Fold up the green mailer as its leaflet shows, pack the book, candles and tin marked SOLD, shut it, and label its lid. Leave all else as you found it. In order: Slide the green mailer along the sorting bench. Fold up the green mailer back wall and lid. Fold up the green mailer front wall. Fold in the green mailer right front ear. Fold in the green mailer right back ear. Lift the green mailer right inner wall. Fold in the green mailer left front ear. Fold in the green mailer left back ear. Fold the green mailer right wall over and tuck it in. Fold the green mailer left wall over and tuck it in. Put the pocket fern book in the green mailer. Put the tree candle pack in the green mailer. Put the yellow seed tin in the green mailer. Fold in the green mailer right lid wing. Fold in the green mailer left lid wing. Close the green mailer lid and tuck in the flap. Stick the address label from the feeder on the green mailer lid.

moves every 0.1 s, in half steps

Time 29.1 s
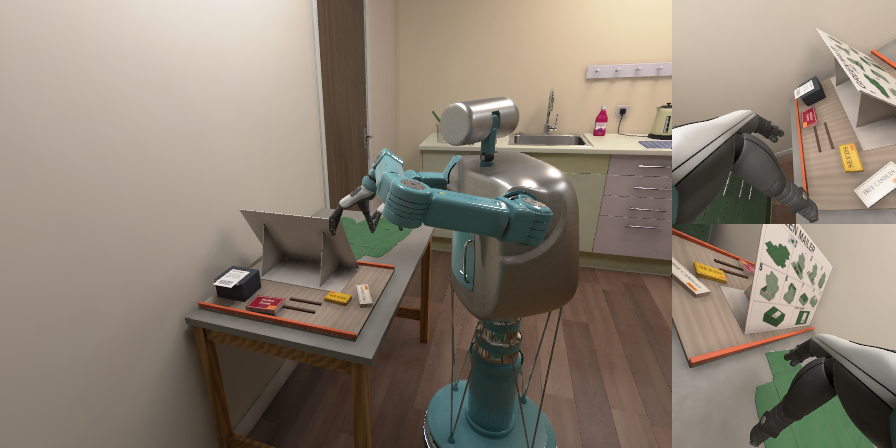C521 R542663636500600500400500496096t515488623i521606624m504606625e636623657 L505619535500600500600500504096t515512623i521394624m504394625e534576463

hold
B500498499
B499492496
B497484492
B495475489
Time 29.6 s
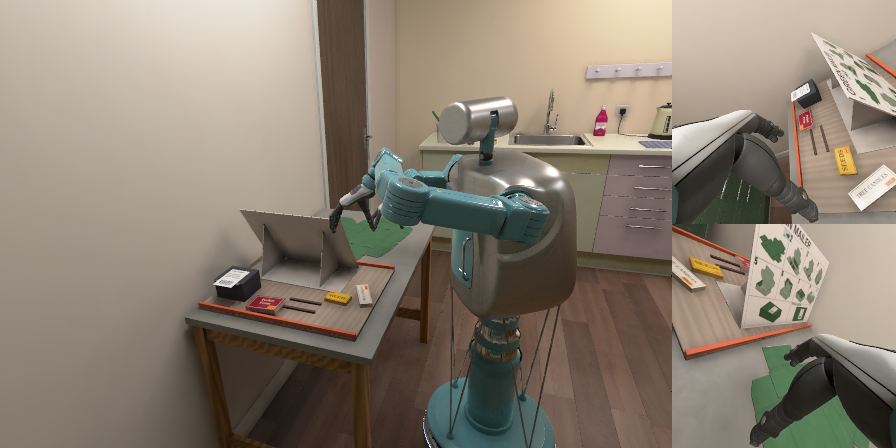C521 R544663642500600500400500497096t515488623i521606624m504606625e637623660 L506620542500600500600500503096t515512623i521394624m504394625e534576467

B494467485
B492461482
B491455479
B490449476
B489444473
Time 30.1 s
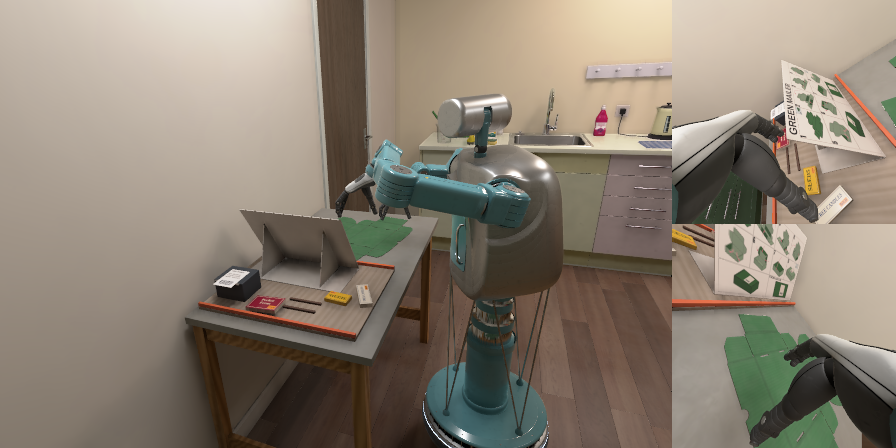C521 R556663669500600500400500504096t515488623i521606624m504606625e651623682 L511619572500600500600500496096t515512623i521394624m504394625e533576497

B488440471
B487437470
B487435470
B487433469
B486433468
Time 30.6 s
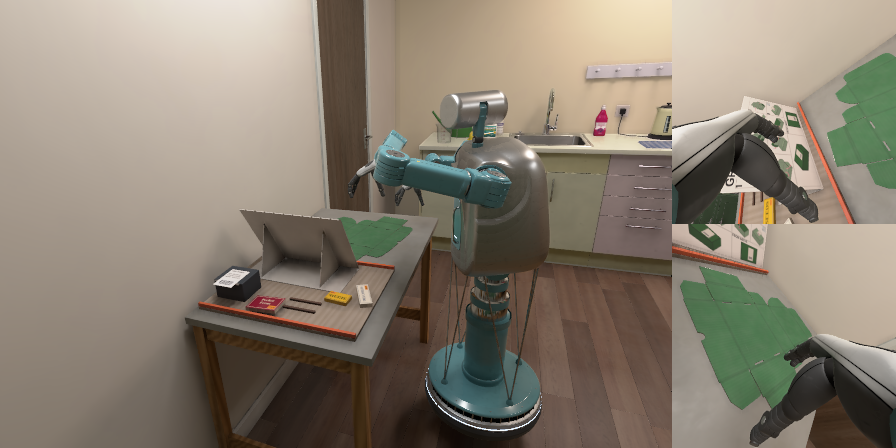C521 R581663717500600500402500517096t515488623i521606624m504606625e675623713 L524620626500600500598500483096t515512623i521394624m504394625e536576544

B486434468
B487435469
B487438471
B488441472
B489445474
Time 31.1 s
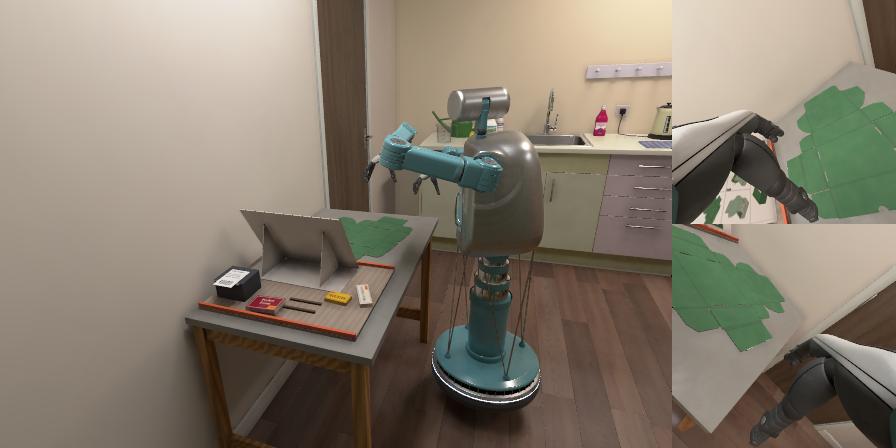C521 R610663756500600500404500529096t515488623i521606624m504606625e702623742 L542619672500600500596500471096t515512623i521394624m504394625e545576590

B490450477
B492457479
B493463482
B494470486
B496477490
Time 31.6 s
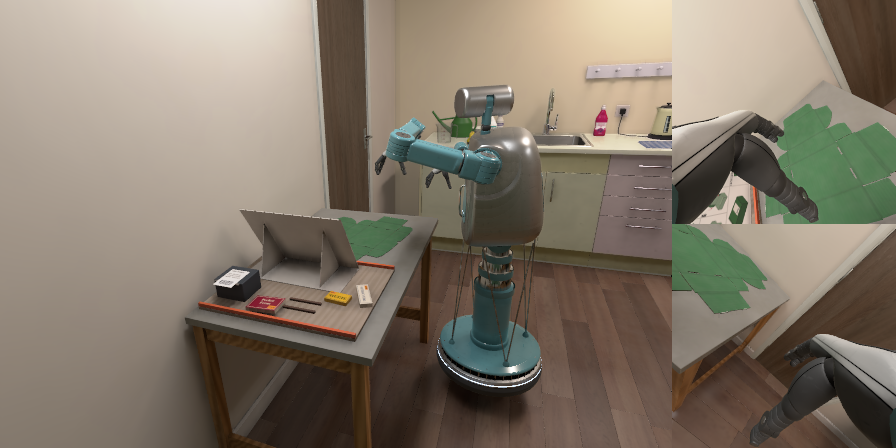C521 R629663778500600500406500535096t515488623i521606624m504606625e722623759 L556619699500600500594500465096t515512623i521394624m504394625e553576620

B498485493
B499493496
hold
hold
hold
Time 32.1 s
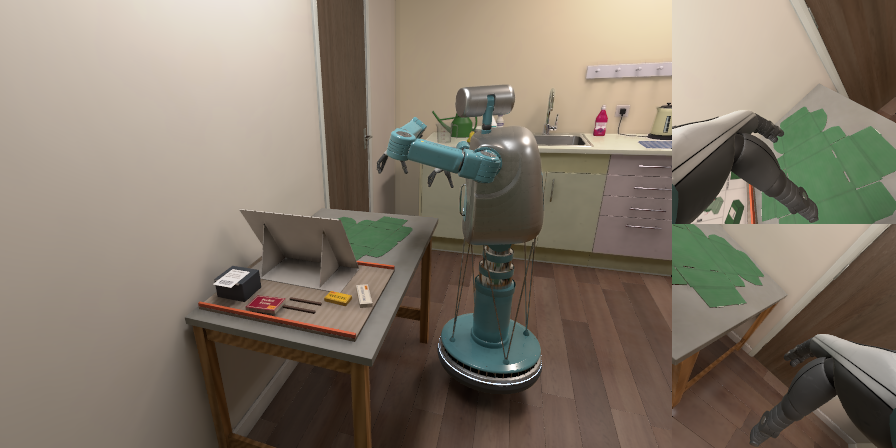C521 R631663780500600500407500536096t515488623i521606624m504606625e725623761 L557619702500600500593500464096t515512623i521394624m504394625e555576625

hold
hold
hold
hold
R500492500e496516493 L500492500e497524506
R500480500e489530483 L503478501e494554514
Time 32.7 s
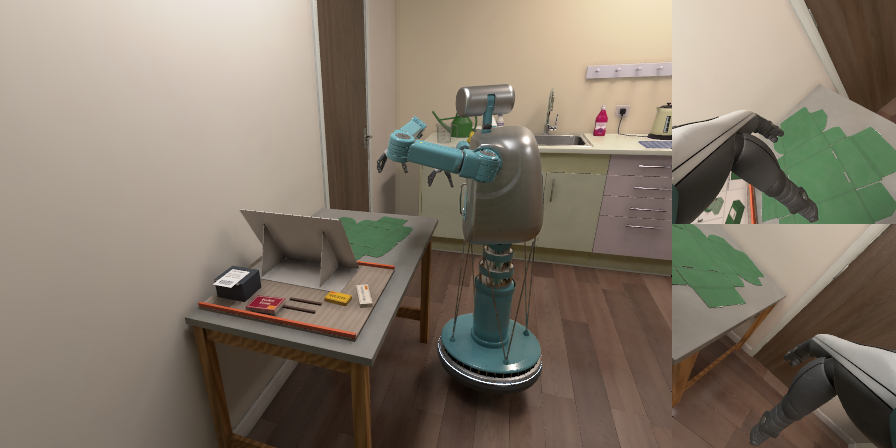C521 R632662780500600500407500536096t515488623i521606624m504606625e725625761 L557619703500600500593500464096t515512623i521394624m504394625e554578625

R500470500e486526483 L502470499e500564521
R500474500e485518485 L500476500e508566523
R500488500e487520489 L498492501e510570527
Re492516493 Le506550520
hold
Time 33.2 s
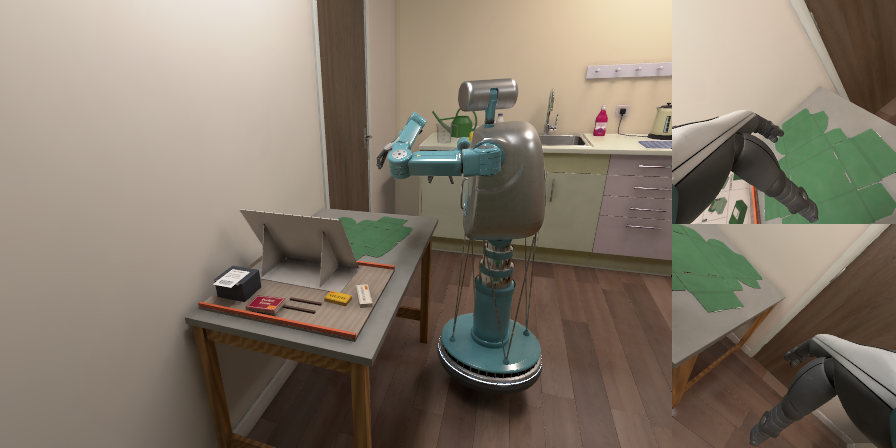C521 R631658780500600500407500536096t515488623i521606624m504606625e722630757 L557614703500600500593500464096t515512623i521394624m504394625e556594631

hold
hold
hold
L498502501499502498500
L497504506502506495500
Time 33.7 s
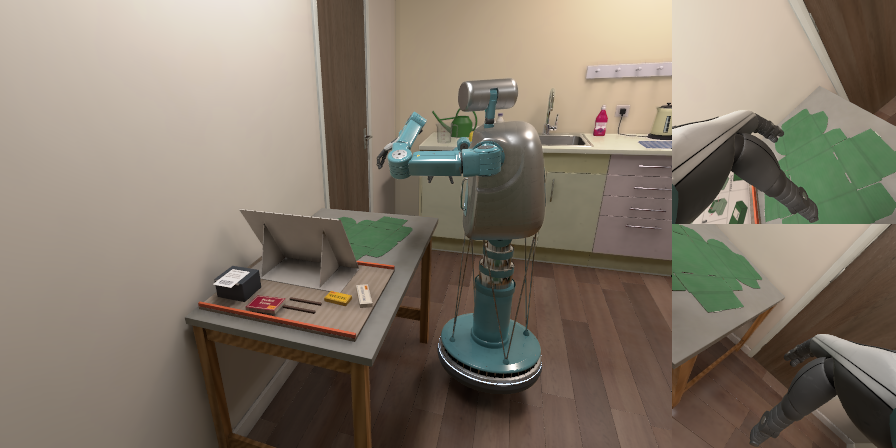C521 R632658780500600500407500536096t515488623i521606624m504606625e722631757 L557614703501600500593499463096t515512623i521394624m504394625e556594631

L493508513504514491500e500520496
L488514520507522487500e501530493
L480518527509528484500e501538488
L471520531513534482500e501544486
L461522532520538482500e503552480
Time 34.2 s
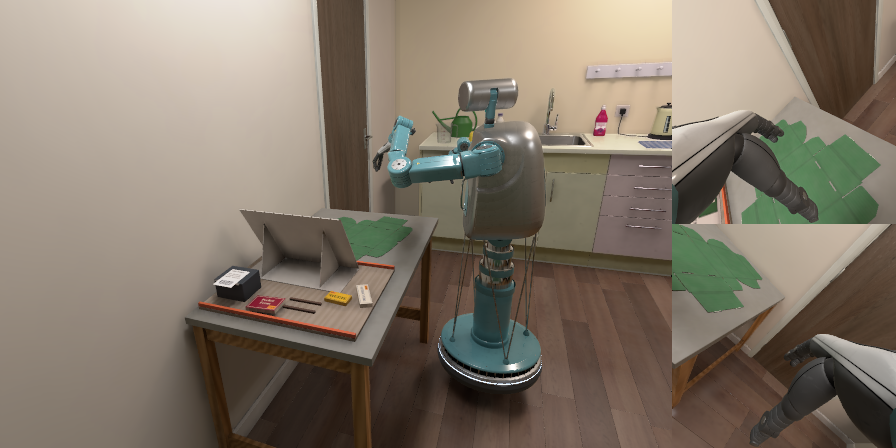C521 R632658780500600500407500536096t515488623i521606624m504606625e722630757 L553618710516599506580491441096t515512623i521394624m504394625e556603629

L449526532527538488500e505558475
L433530527535536493500e508564473
L416536518538532500500e512568468
L400542504542524507500e518570465
L385552489543514516500e523570463
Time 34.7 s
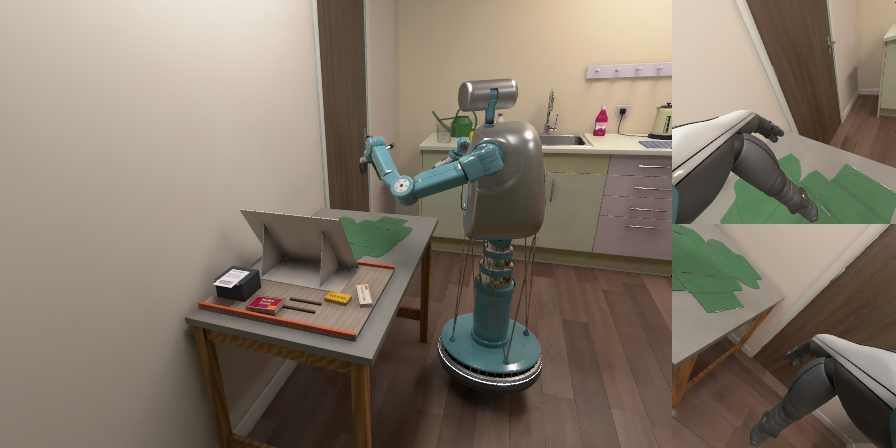C521 R632658780500600500407500536096t515488623i521606624m504606625e722631757 L534626715523593529560510421096t515512623i521394624m504394625e559619622

L373566471540502524500e527570461
L369578450535492531500e530568459
L369590430526484536500e533562460
L375596411515476537500e533556460
L386600398506470537500e532550462
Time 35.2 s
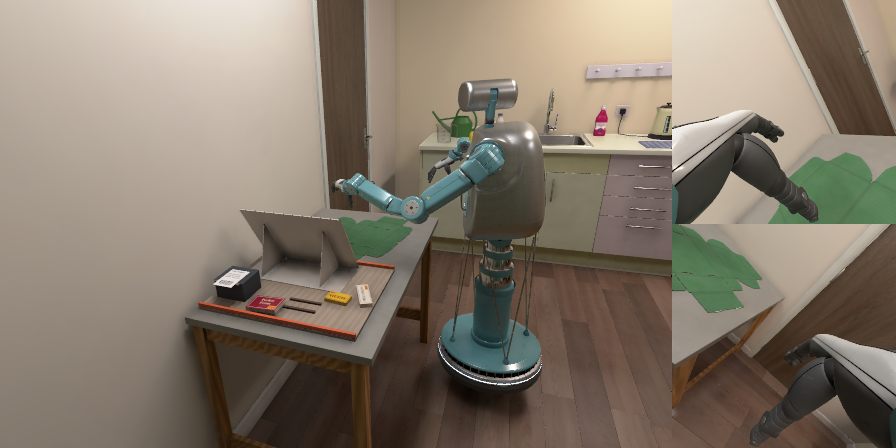C521 R632658780500600500407500536096t515488623i521606624m504606625e722631757 L496650698490584554558549435096t515512623i521394624m504394625e566635612

L403600391500468534500e533542464
L423594391494470531500e531534470
L442582400488474525500e526528477
L456566414487478518500e520522482
L470548436491484514500e515516485
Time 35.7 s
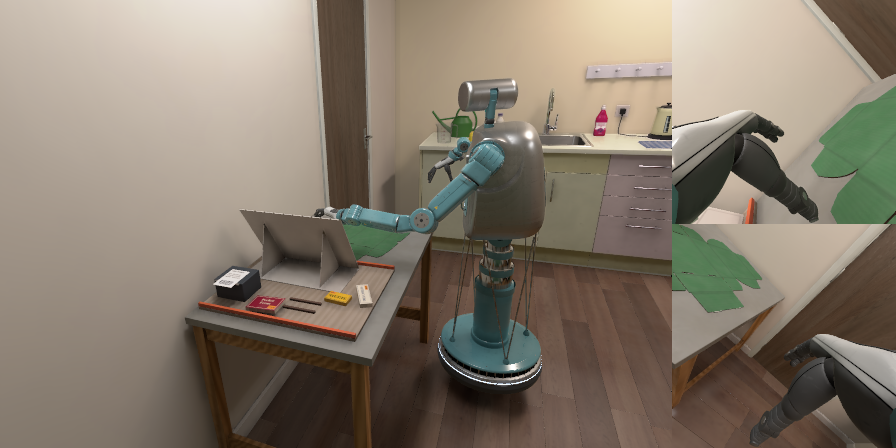C521 R632658780500600500407500536096t515488623i521606624m504606625e722631757 L478671671460581542560558445096t515512623i521394624m504394625e574644604

L485528463495490507500
L494512485
L499502498498498501500
hold
hold
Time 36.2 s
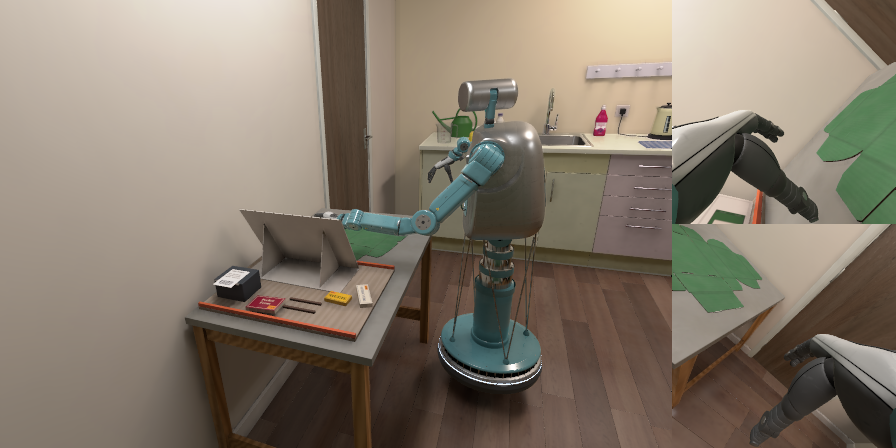C521 R632658780500600500407500536096t515488623i521606624m504606625e722631757 L477674668456581539560559446096t515512623i521394624m504394625e575645603

hold
R497502499498502501500
R495506498495504503500
R487512498490508503500 L500500500
R477518494484514504500e480522501
R467522493479520507500e470534500
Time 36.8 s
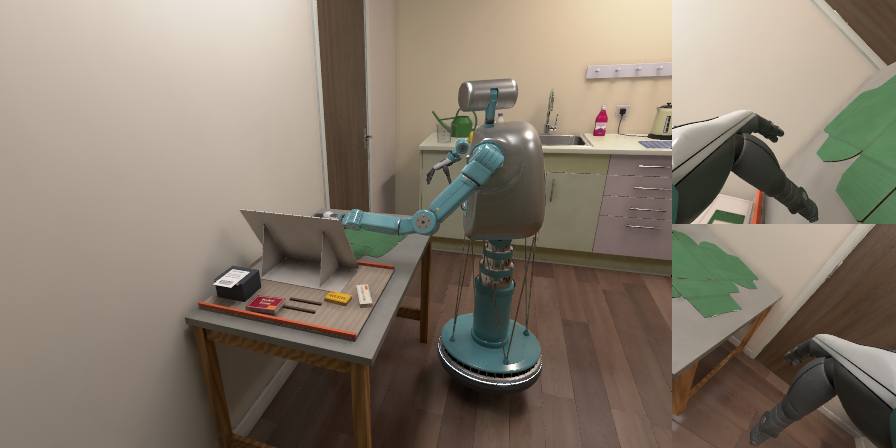C521 R629660779498600493409501542096t515488623i521606624m504606625e719633758 L477674668456581539560559446096t515512623i521394624m504394625e575645603

R458528489472524508500e466538500
R448532483468526508500e458540502
R439534479465528507500e449542502
R426536472461530507500
R415534464460530506500
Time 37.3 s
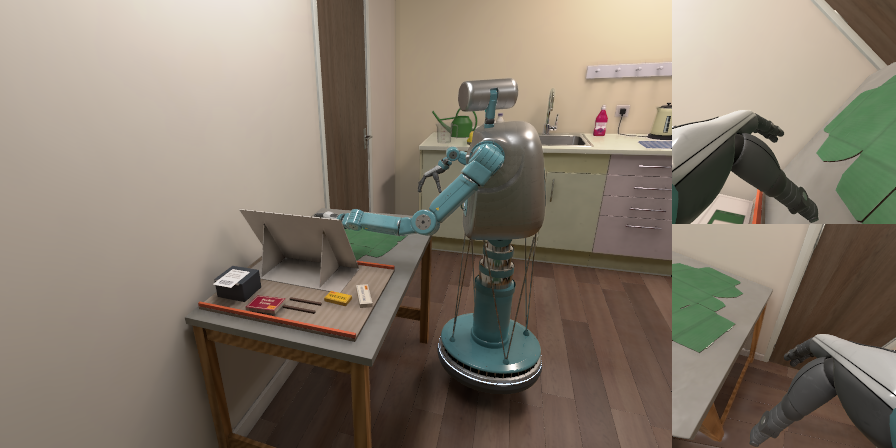C521 R613668773486593465422512562096t515488623i521606624m504606625e706644758 L477674668456581539560559446096t515512623i521394624m504394625e575645603

R407532457459530504500e423538505
R399528452461528503500e416532509
R394522446463528499500e410528510
R391518441466526496500e403522509
R392512438471524493500e400512508
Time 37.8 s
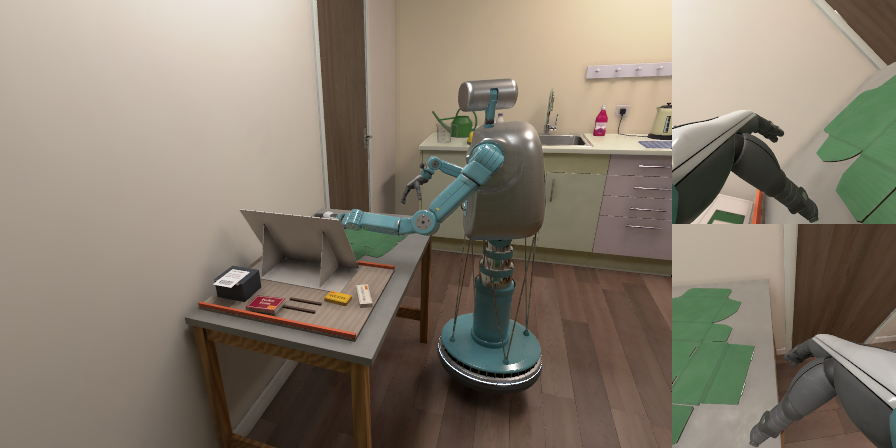C521 R585675758474576440440536571096t515488623i521606624m504606625e682652761 L477674668456581539560559446096t515512623i521394624m504394625e575645603

R395506436476524493500e400502508
R400500440482524492500e401494510
R407498445488524491500e404486511
R415496452494522492500e410478510
R424492459499522494500e418472508
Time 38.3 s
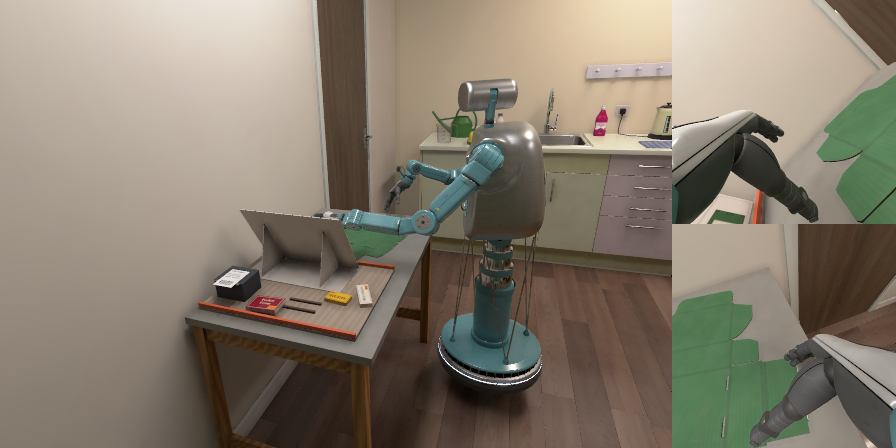C521 R559675742467569435459551576096t515488623i521606624m504606625e656650763 L477674668456581539560559446096t515512623i521394624m504394625e575645603

R433490468502522495500e424468507
R442488477505520497500e433466506
R449488486506520499500e444468505
R457488491507518501500e452470503
R466488496507514501500e461472503
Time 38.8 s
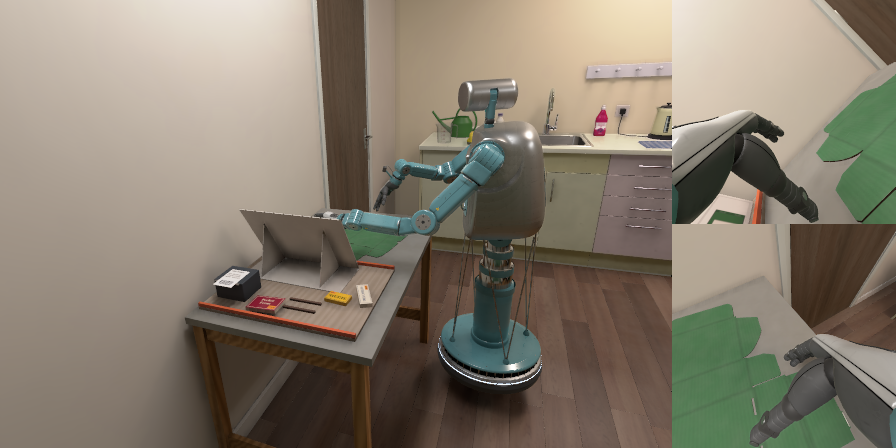C521 R544672737458572446476549584096t515488623i521606624m504606625e638641764 L477674668456581539560559446096t515512623i521394624m504394625e575645603

R475490500507512501500e470476503
R482492501505508502500e479484502
R489496501503504501500e488492499
Re496496500
hold
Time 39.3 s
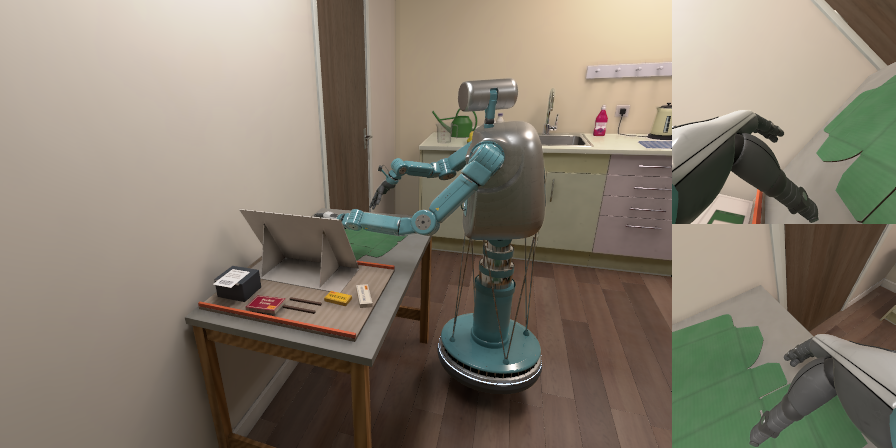C521 R539671737454574452481545587096t515488623i521606624m504606625e633637764 L477674668456581539560559446096t515512623i521394624m504394625e575645603

hold
hold
R500508500 L500508500t500496501i500505501m500505500
R500514500 L500514500t500490501i500510501m500511500
R500518500500502500500 L500518500t500489501i500512501m500512500
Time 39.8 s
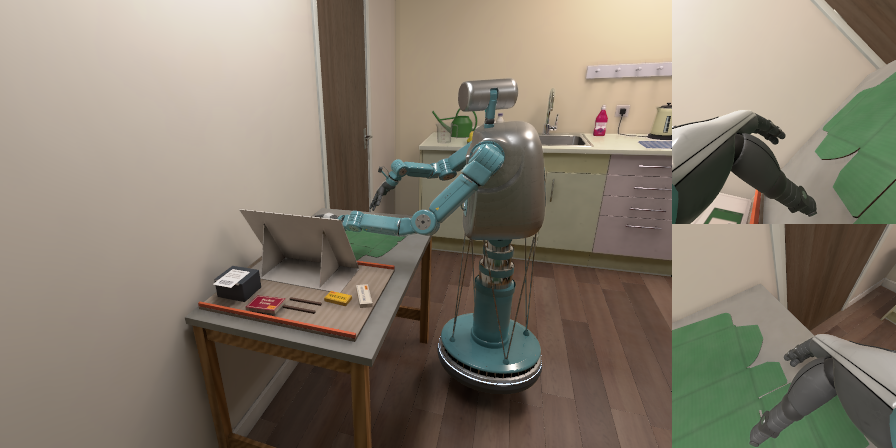C521 R539672737454574451481545587096t515488623i521606624m504606625e634638764 L477675668456581539560559446093t515508624i521400625m504399625e575645603

R500518500 L500518500t500487500i500512500m500512500
R500518500 L501518502t500488500i500511500m500512500
R500518500 L501518502t500488500i500511500m500512500
R500518500 L500518500i500504500m500503500
R502518499 L499518498t500499500m500501500
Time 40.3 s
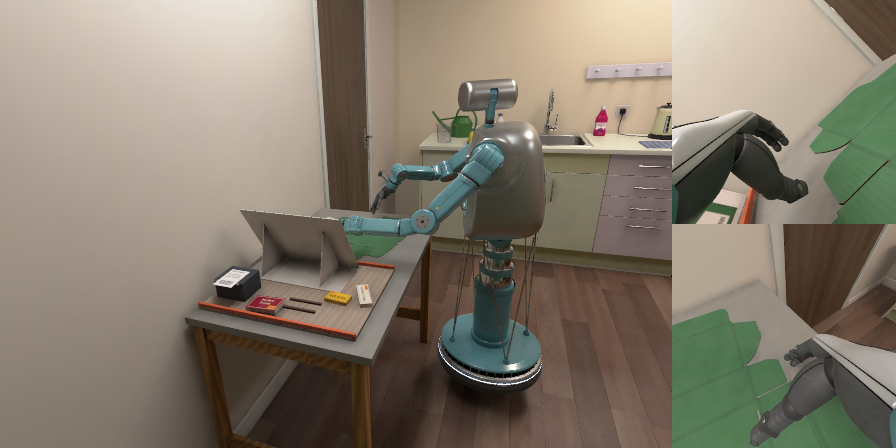C521 R539677737453574452482545587096t515488623i521606624m504606625e634639763 L477681668456581539560559446058t515489624i521416626m504415625e575645605

R502518499 L500516500t500498500i500502500m500501500
R500518500501500502500 L500518500t500488499i500509499m500506499
R498518501 L500518500t500499500i500502500m500502500
R501518502 L500518500t500496500i500503500m500502500
R501516502 L501516502t500505500i500497500
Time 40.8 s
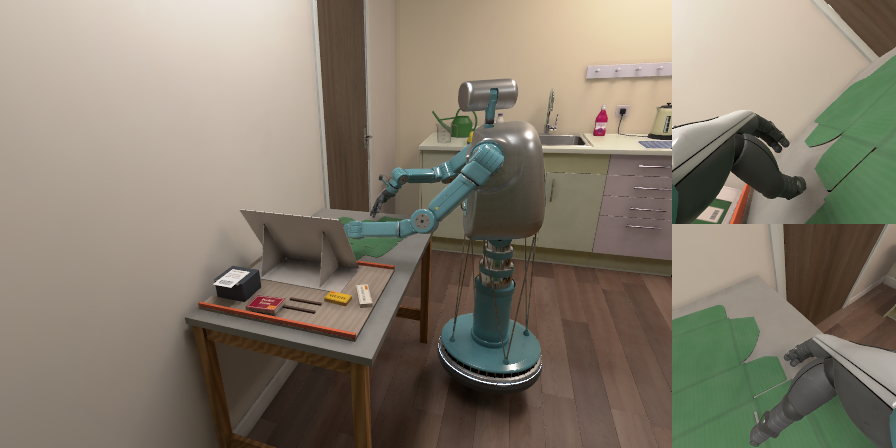C521 R539682737453574452481545587096t515488623i521606624m504606625e635641762 L477685668456581539560559446050t515485624i521420625m504418625e575646607

R500514500 L500514500
R500510500 L500512500i500498500
R500508500 L500508500
R500508500 L500508500
R500508500 L500510500
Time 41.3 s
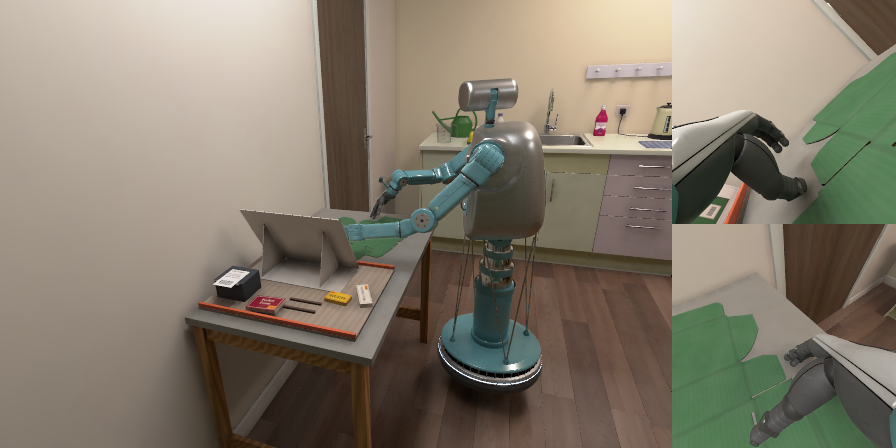C521 R539684737453574452481544588096t515488623i521606624m504606625e636642761 L477687668456581539560559446052t516486624i521419625m504419625e575645609

R500508500
Lt499502501
Lt499503501
R499506498499500498500m499502500 Lt499504501
hold
R500504496 L504508500t499505500
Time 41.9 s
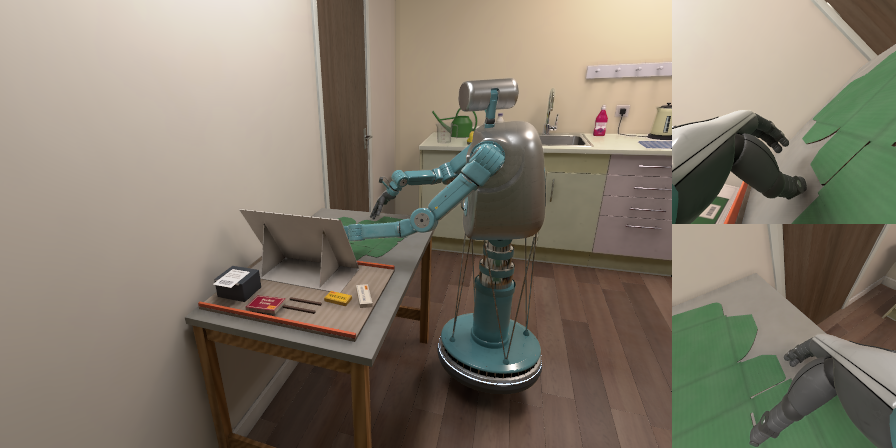C521 R539685737453575453481544588096t515488623i521606624m505605625e636642761 L477688668456581539560559446051t516485625i521419625m504419625e574645609

R508502477m498503500 L524506498t499506500
R518500461e505506497 L545504499
R523500467 L549502499t500508500
R526502489 L542502498
R530502500 L540504499t501508500
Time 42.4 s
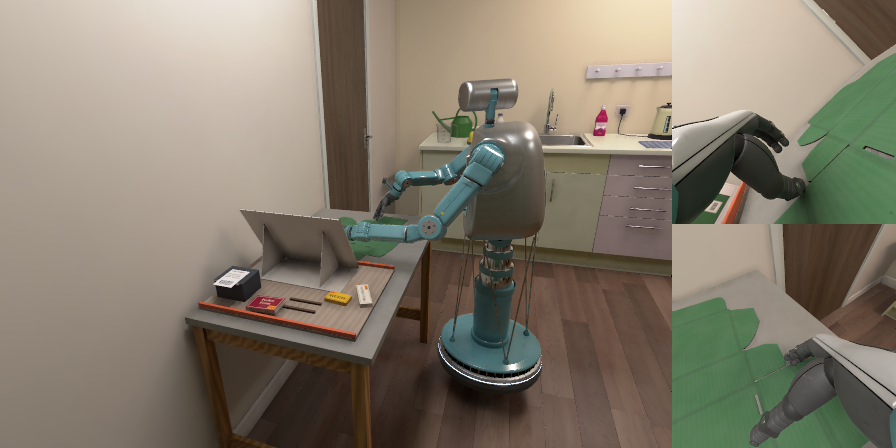C521 R544684732453574453481544588096t515488623i521606624m504608625e638643761 L485687668456581539560559446052t514486624i521419625m504419625e582651601

R533502503m498499500 L546504498
R536502503 L551504498
R536502503 L551506498t502507500
R536502503 L548506497
R536502503 L548506497t503506500
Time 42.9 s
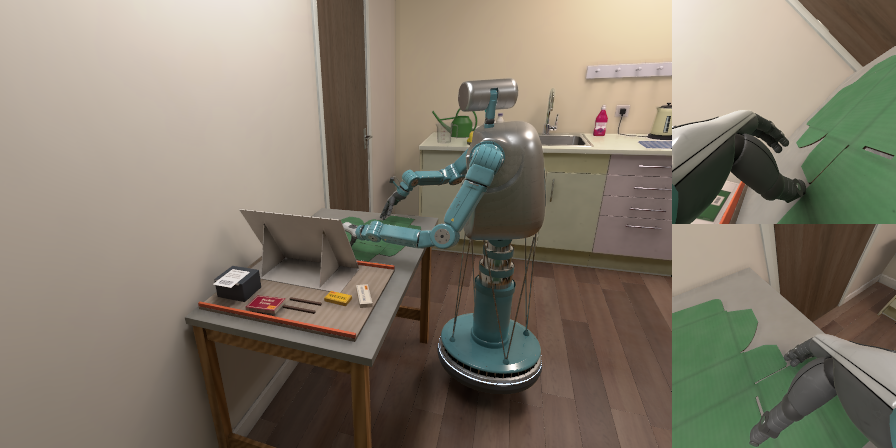C521 R553684733453574453481544588096t515488623i521606624m503606625e646644765 L497687667456581539560559446054t514488624i521419625m504419625e593658598

R536502503 L548506497
R536502503 L551506498t503506500
R536502503m500500501e527494517 L551506498
R535502502 L548506497
R537502501 L548506497
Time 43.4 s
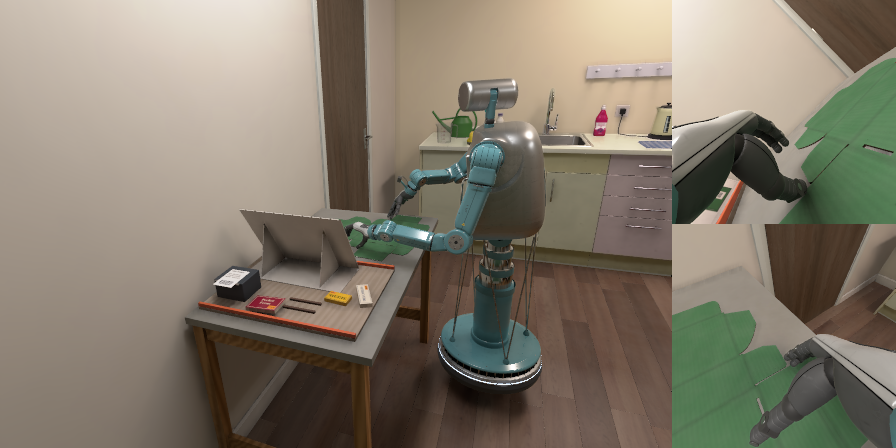C521 R562684734453574453481544588096t515488623i521606624m504606626e653644769 L509687666456581539560559446054t515488624i521419625m504419625e605663597

R537502501 L551506498
R535502502m499501500 L549506499t503505500
R535502502 L549506499e540506485
R535502502m499501499 L549506499e538502477
R535502502 L551506498
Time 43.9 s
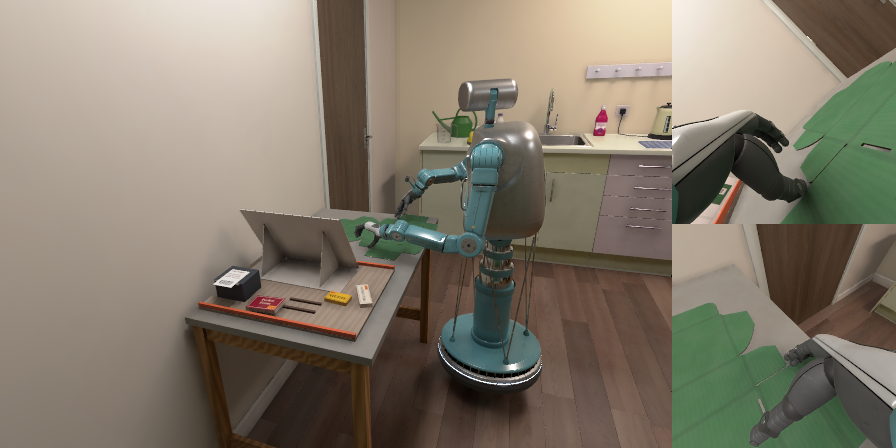C521 R571684734453574453481544588096t515488623i521606624m505607626e662643772 L520687665456581539560559446054t515488624i521419625m504419625e616665594

R535502502m498500499 L550506496
R535502502m498500500 L548506497e536500478
R535502502 L549506499t502505501e536498478
R535502502 L551506498e543498488
R538502502 L552506499e549498494
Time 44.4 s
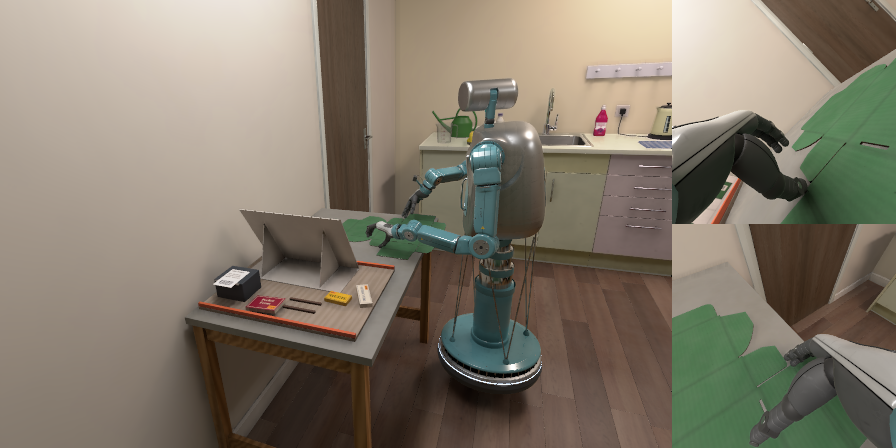C521 R581684735453574453481544588096t515488623i521606624m504607625e670640775 L534687664456581539560559446053t516487625i521419625m504419625e627665590

R538502502 L551506498e549498494
R535502502 L551506498t501506500e546496493
R532502501 L549506499e546494493
R535502502 L549506499e547492495
R537502501 L549506499e546490493
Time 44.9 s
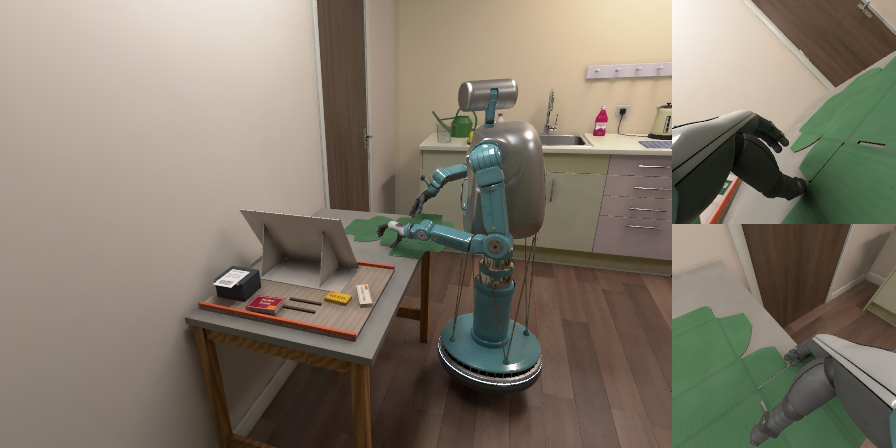C521 R591684736453574453481544588096t515488623i521606624m504606625e678636778 L547687664456581539560559446053t515487625i521419625m504419625e639663589

R532502501 L546506498t502507499e542490493
R526502502 L540506499e536490494
R519502501 L530506500e528492496
R513502500 L521504500t501508500e517494498
Le510496497
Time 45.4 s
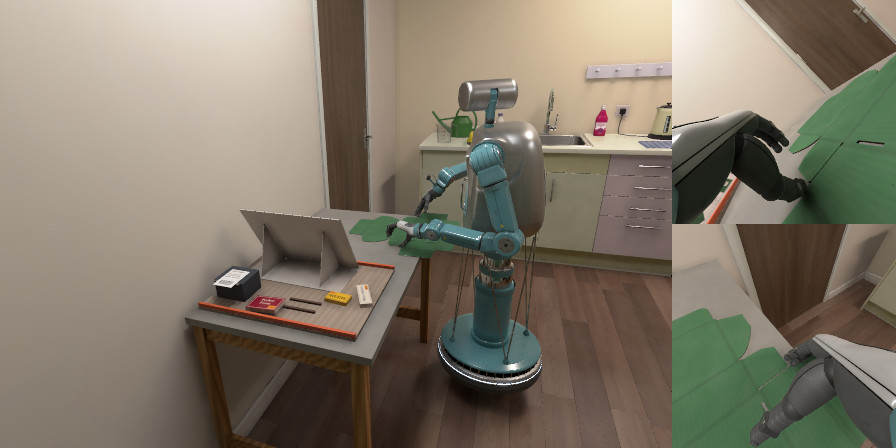C521 R597684736453574453481544588096t515488623i521606624m504606625e683633780 L555687663456581539560559446054t515488624i521419625m504419625e647661588

hold
R500502500 L503506501
hold
R498498501 L502502499t502509500i500497500m500497500
R495476507 L496482500t502513500i500494500m500494500
R485454515498500501500 L492460502500502500500t502514500m500494500
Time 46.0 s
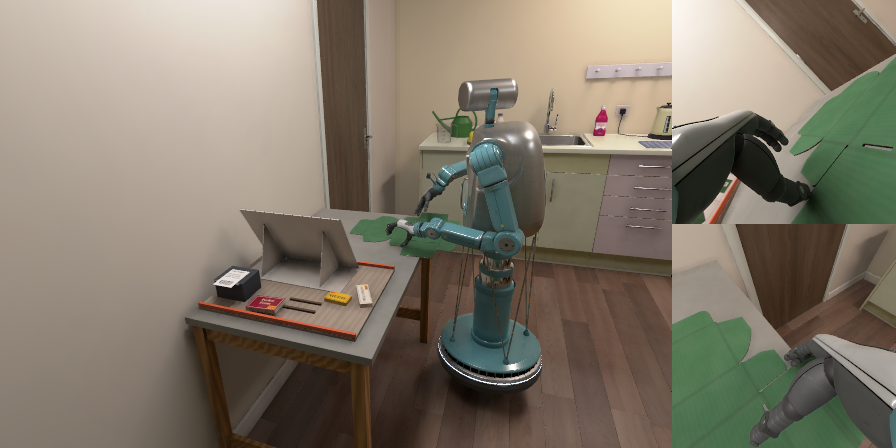C521 R597683737453574452481544588096t515488623i521606624m503607625e683632780 L555686663457581539560558446063t516494624i521416625m504417625e648661588

R472454520490500503500m501500500 L498454513500508500500t500505500e474504489
R460468524480500504500 L511462528497516499500t499496500e458504477
R448482526471502504500 L529476546496524497500t498493500e451504476
R443490529465502507500 L540484558495528496500e452506487
R438494529465502510500 L546488564494530494500
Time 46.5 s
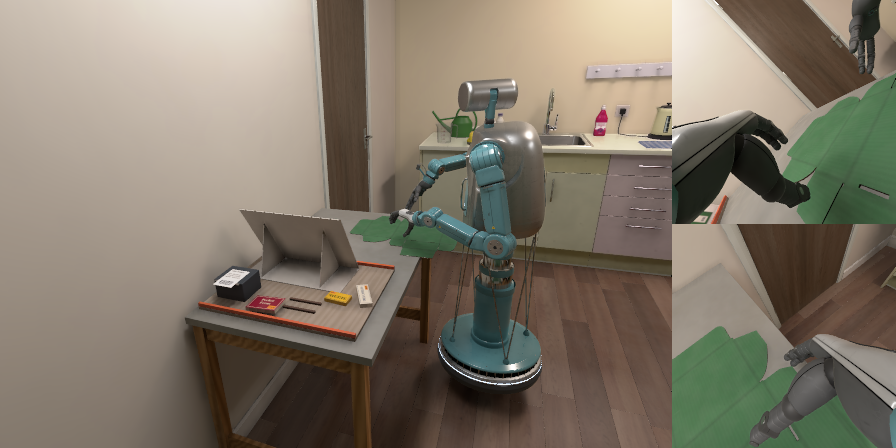C521 R584674743450559437480563575096t515488623i521606624m504607625e680626784 L561677674466583544550555434066t515494624i521413625m504413625e638663585

R438494529466500509500e482494505 L544490560495530496500
R440496528465500507500 L529494537496520497500
R440496528465502507500 L511498512
R439496526464502508500
R439496526464502508500 L500500500
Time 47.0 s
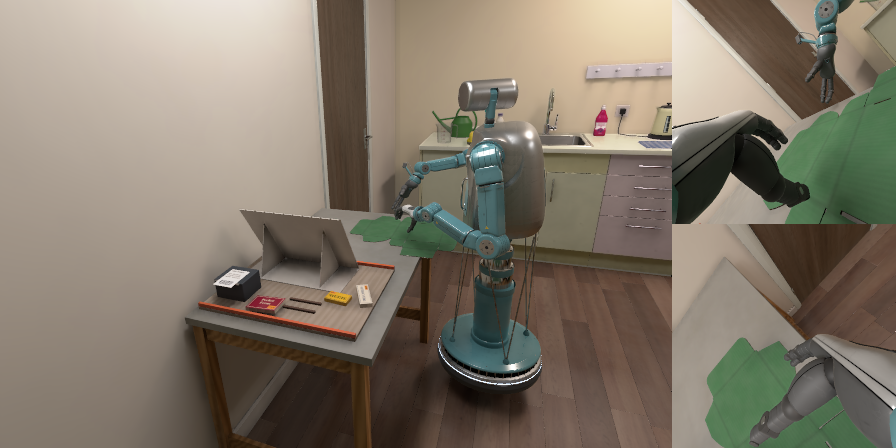C521 R567672749446532422475582551096t515488623i521606624m504607625e673628784 L567676681473585545543553427066t515494624i521413625m504413625e632663586

R441496525465502507500
R441496525465502507500
R439496526466502509500
R438496524466502509500
R440498523465502507500
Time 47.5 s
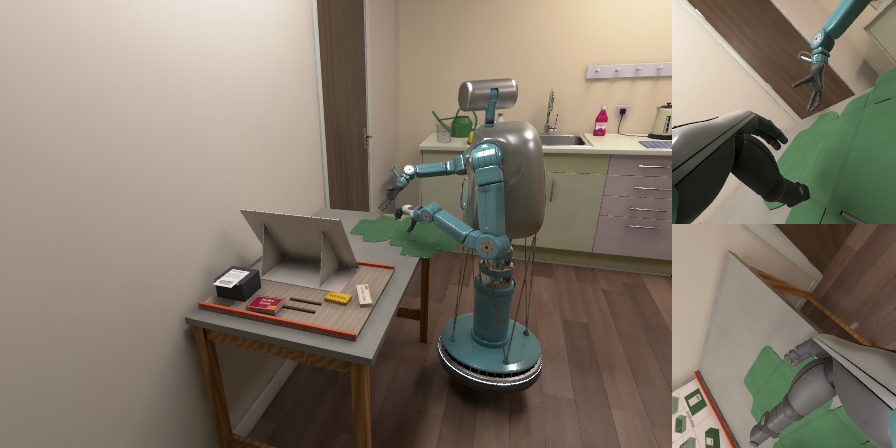C521 R551669756444501417469592522096t515488623i521606624m504607625e659636777 L567676681473585545543553427066t515494624i521413625m504413625e632663586

R440498523465502507500
R438498524465502507500
R443498521467502506500
R466498514480502504500
R489500506
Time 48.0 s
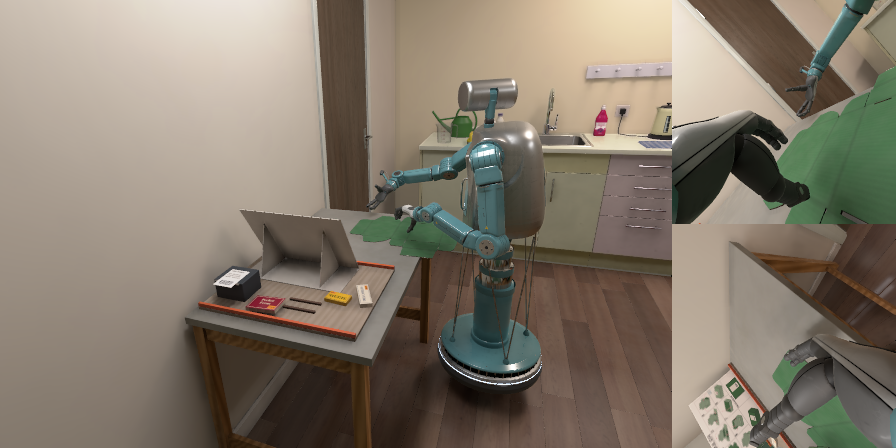C521 R538667760444477420464593498096t515488623i521606624m504607625e638637767 L566676681473585545543553427066t515494624i521413625m504413625e632663586

hold
hold
hold
R500502500
B496499500
B486494499
